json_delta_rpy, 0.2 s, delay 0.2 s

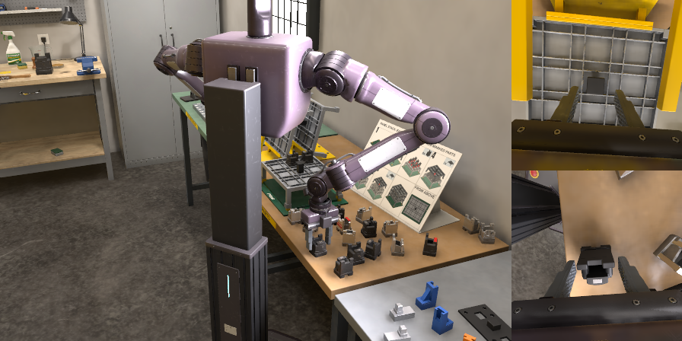R 34 -214 38, 0 0 -100, 82 -57 0, 59. L 628 303 186, 66 -57 -49, 65 76 0, 50. Base. Camera -1256 -723 906, 79 45 -41, 49 -87 -2

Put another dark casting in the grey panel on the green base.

{"right": {"position": {"x": -0.1, "y": 0.3, "z": -0.6}}}
